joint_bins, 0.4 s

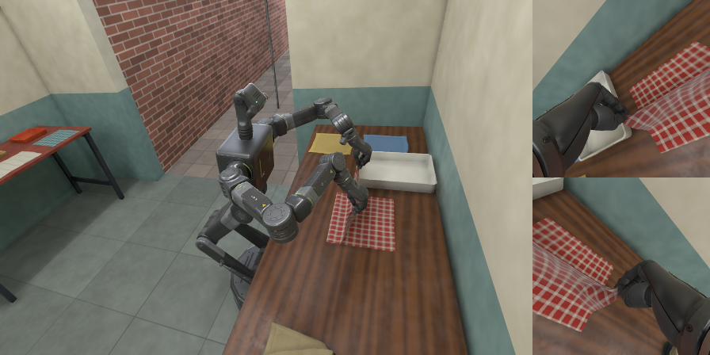R joints 100 42 -83 111 68 -89 67, 492 -145 199, -11 -4 -99, 99 0 -11, 0, tips 16 56 118, 22 59 127, 3 49 122, -12 50 122, -28 51 109. L joints 100 41 -83 110 69 -89 67, 495 141 204, -11 3 -99, -99 0 11, 0, tips 14 -45 124, 22 -51 126, 4 -50 127, -13 -47 122, -27 -49 110. Torso joints 253. Base. Camera 523 -1017 986, -32 75 -58, 94 30 -13

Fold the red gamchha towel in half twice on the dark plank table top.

117 124 123 115 116 140 123 0 128 128 128 128 128 128 128 128 128 128 128 128 128 128 128 119 124 119 115 117 143 124 0 128 128 128 128 128 128 128 128 128 128 128 128 128 128 128 128 128 128 128
